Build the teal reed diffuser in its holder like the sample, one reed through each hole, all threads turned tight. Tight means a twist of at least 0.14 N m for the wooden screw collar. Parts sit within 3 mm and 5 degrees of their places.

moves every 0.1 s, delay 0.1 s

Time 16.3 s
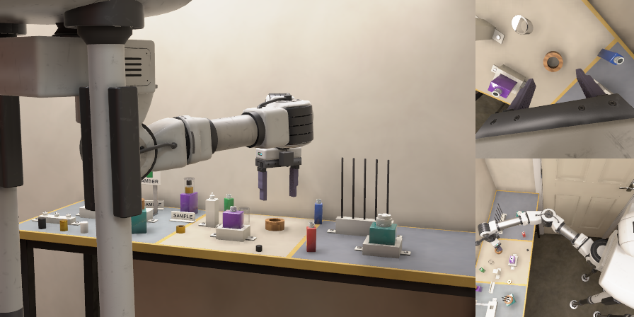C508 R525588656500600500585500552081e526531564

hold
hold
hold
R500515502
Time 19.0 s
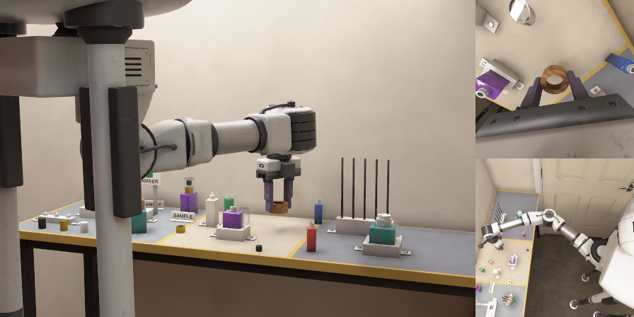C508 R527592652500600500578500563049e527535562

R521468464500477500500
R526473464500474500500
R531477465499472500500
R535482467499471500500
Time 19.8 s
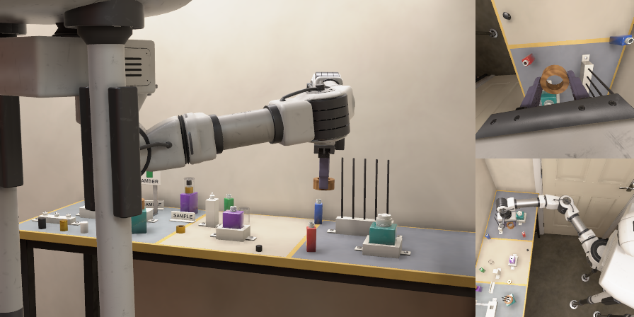C508 R553573623500600500510500599049e538525535

R545499475500469500500
R547505479499470500500
R547513484499471500500
R545518489500473499500
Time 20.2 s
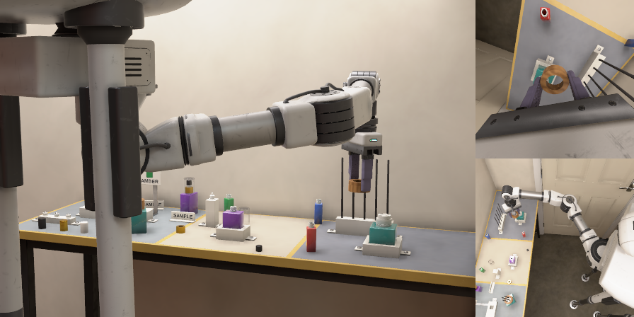C508 R573574613499600500466500594049e539526530

R539518493500477499500
R530515496500483499500
R519510498500490499500
R508505500500495499500
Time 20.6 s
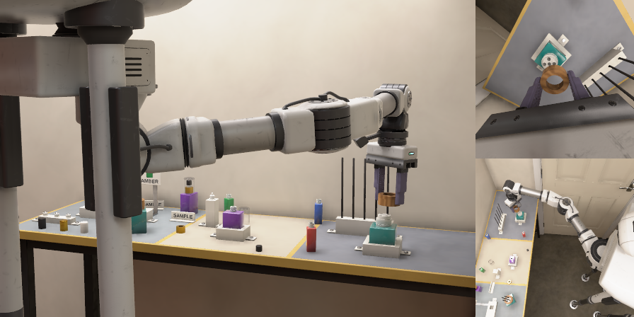C508 R588581611500600500440500580049e539530534

R502501500
hold
hold
R493501495
R487503490
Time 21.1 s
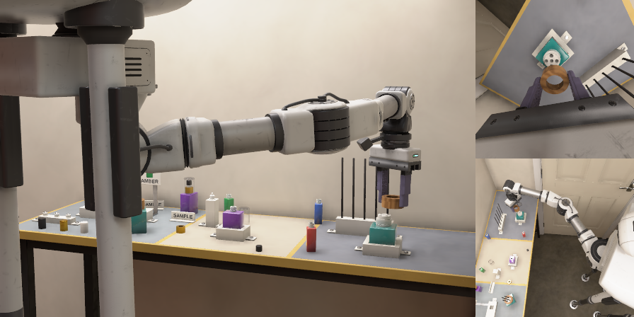C508 R589581611500600500438501579049e539530535

R487506489
R490507492
R494507496
R497506498
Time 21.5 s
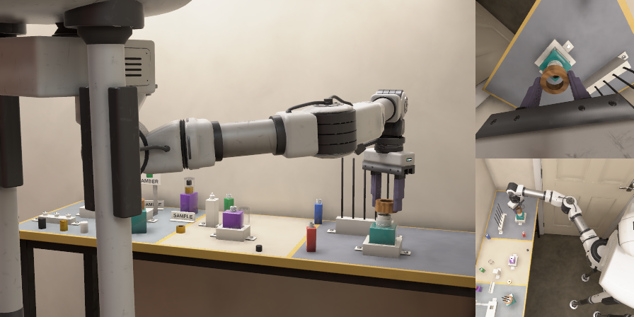C508 R584583607501600500438501579049e540531527

R499506499
R500507500
R500508500
R500508500
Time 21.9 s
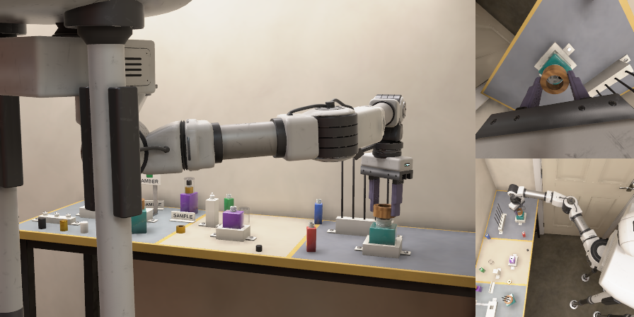C508 R583586606500600500438501579049e541533526

R500508500
R500507500
hold
hold
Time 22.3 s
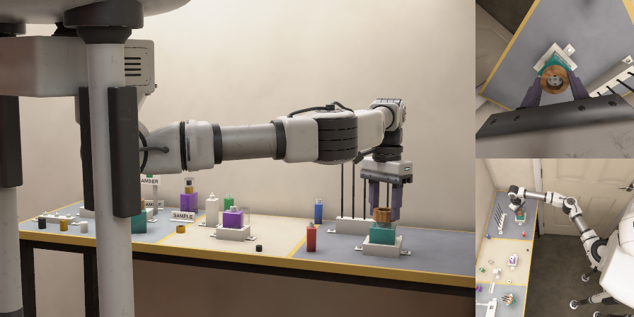C508 R583588606500600500438500579049e541534526

R500501500
R500495500
R500489500
R500485501
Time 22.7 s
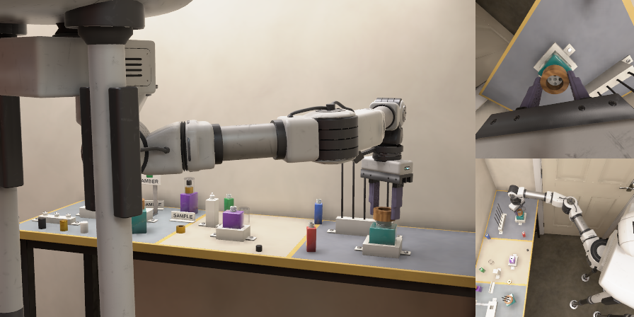C508 R583587606500600500438501579049e541533526

R504485503
R509487507
R513492510
R513498511
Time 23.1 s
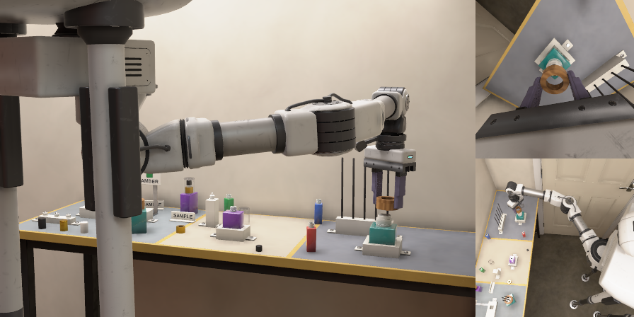C508 R586581608500600500438500579049e540530529

R509501507
R504501503
hold
hold
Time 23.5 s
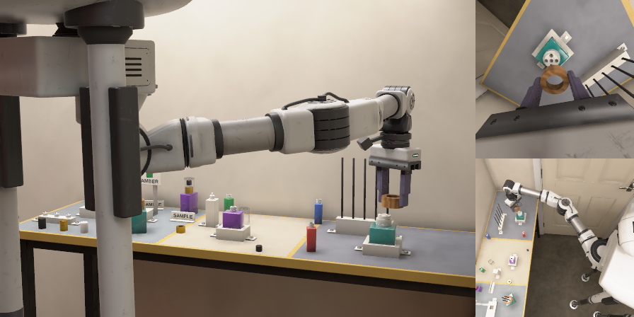C508 R589581611500600500438500579049e539530535

R493503495
R487505490
R487506489
R490506492e503507485
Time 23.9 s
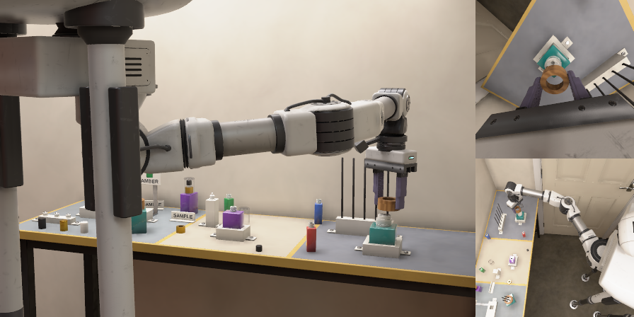C508 R585583608501600500438501579049e540530531

R494507496
R497507498
R499506499
R500507499
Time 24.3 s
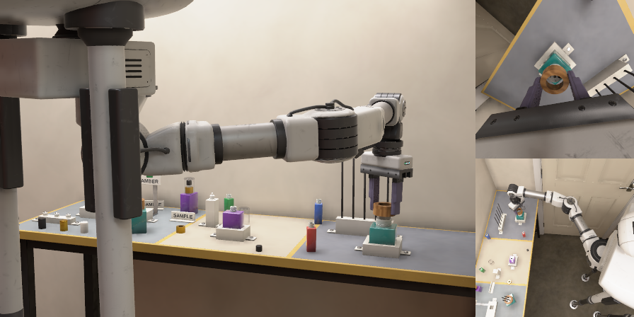C508 R583585606500600500438501579049e541533526

R500507500
R500508500
R500507500
R500507500
